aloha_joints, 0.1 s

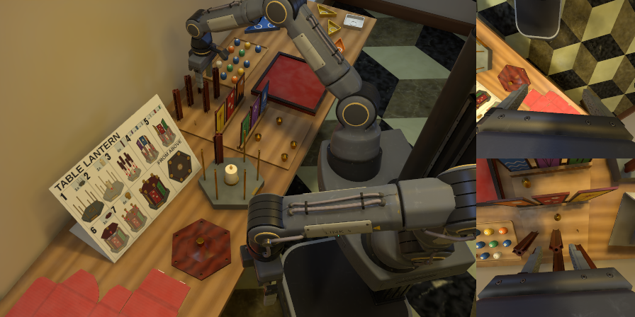R joints 30 37 -17 69 -5 61 -3, 446 -570 968, 0 0 -100, 61 79 0, 52. L joints -10 15 -2 96 -20 73 15, 435 222 1124, 0 0 -100, 0 100 0, 110. Torso joints 575. Base. Camera 556 573 1987, -12 -60 -79, -98 20 0
[-0.176, 0.257, -0.031, 1.680, -0.354, 1.276, 0.262, 1.00, 0.525, 0.654, -0.302, 1.205, -0.087, 1.066, -0.055, 0.47, 0.575, 0.000, 0.000, 0.000]

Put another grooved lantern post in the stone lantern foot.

[-0.176, 0.257, -0.031, 1.680, -0.354, 1.276, 0.262, 1.00, 0.540, 0.690, -0.298, 1.218, -0.081, 1.013, -0.058, 0.48, 0.575, 0.000, 0.000, 0.001]
